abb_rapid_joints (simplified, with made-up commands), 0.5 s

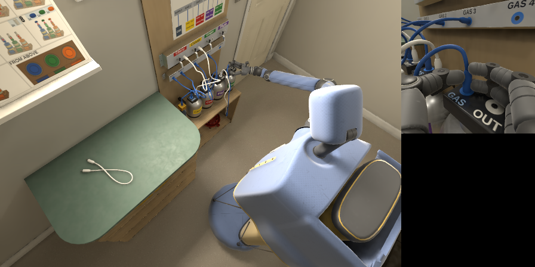R joints 27 65 -51 73 12 44 160, 874 -573 798, 75 67 0, 67 -75 -2, 6, tips 0 -17 157, 15 9 160, -15 14 159. Torso joints 641. Base. Camera 140 466 1950, 32 -35 -88, -67 -74 5
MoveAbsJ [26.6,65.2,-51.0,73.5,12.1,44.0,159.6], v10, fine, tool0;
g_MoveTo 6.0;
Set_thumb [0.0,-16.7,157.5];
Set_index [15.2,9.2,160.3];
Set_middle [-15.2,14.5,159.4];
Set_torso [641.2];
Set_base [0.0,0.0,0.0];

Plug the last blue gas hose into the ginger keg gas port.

MoveAbsJ [26.3,65.1,-50.9,73.5,12.3,44.0,159.6], v10, fine, tool0;
g_MoveTo 29.8;
Set_thumb [0.0,-27.6,159.4];
Set_index [15.2,25.7,160.3];
Set_middle [-15.2,25.9,160.4];
Set_base [0.0,-0.1,0.0];
